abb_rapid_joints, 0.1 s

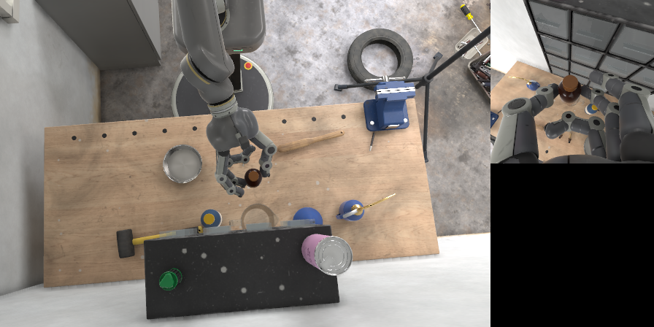R joints -15 -11 -11 120 -149 -28 -116, 610 89 572, 72 25 -65, 33 -94 0, 35, tips 0 -35 176, 30 39 178, 0 23 179, -30 -25 119. Torso joints 950. Camera 719 64 1436, -16 2 -99, 8 100 0
MoveAbsJ [-15.2,-10.9,-10.7,120.0,-148.6,-28.1,-116.5], vmax, fine, tool0;
g_MoveTo 35.2;
Set_thumb [0.0,-35.0,176.2];
Set_index [30.3,38.6,177.8];
Set_middle [0.0,23.5,178.6];
Set_ring [-30.3,-25.2,118.9];
Set_torso [950.3];

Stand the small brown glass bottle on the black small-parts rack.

MoveAbsJ [-14.3,-10.0,-12.5,112.3,-146.6,-37.0,-115.0], vmax, fine, tool0;
g_MoveTo 20.3;
Set_thumb [0.0,-28.0,174.9];
Set_index [30.3,39.3,178.1];
Set_middle [0.0,13.3,175.2];
Set_ring [-30.3,-25.2,119.4];
